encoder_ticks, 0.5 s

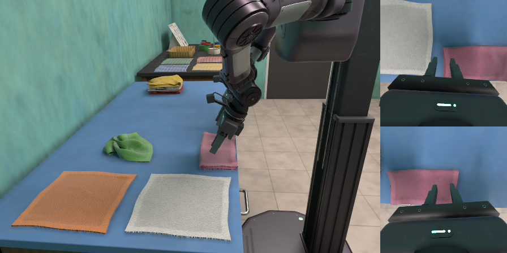R joints 19 42 -72 126 -23 -80 95, 328 -55 850, 46 5 -89, 10 -99 0, 32. L joints 86 46 -135 131 -36 -57 149, 338 159 850, 46 -3 -89, -8 -100 0, 32. Torso joints 786. Base. Camera 306 969 1285, 12 -91 -41, -99 -11 -4
2264,2525,1227,3482,1783,1138,3127,32,3032,2571,508,3543,1639,1404,3746,32,786,0,0,2048

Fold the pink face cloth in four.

2116,2464,1399,3475,1814,1112,2949,32,3033,2618,552,3539,1597,1463,3721,32,785,0,0,2048
